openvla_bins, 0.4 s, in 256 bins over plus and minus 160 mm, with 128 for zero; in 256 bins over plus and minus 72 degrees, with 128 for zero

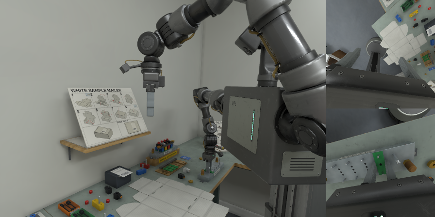R 310 417 1297, -3 99 13, -58 9 -81, 25. L -44 5 635, -3 99 12, -8 -12 99, 110. Camera 605, 3 -99 -12

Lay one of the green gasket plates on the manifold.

128 125 128 128 128 128 93 128 128 128 128 128 128 255
